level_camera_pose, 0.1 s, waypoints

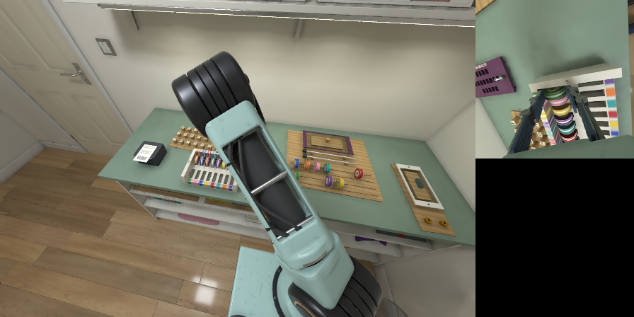R -13 681 522, 6 95 31, -18 31 -93, 51. Base. Camera 1563, 0 78 63, 100 0 0
R497670380506595531482531407051 B500500500

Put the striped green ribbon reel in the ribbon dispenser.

R497674381505595531482531407042
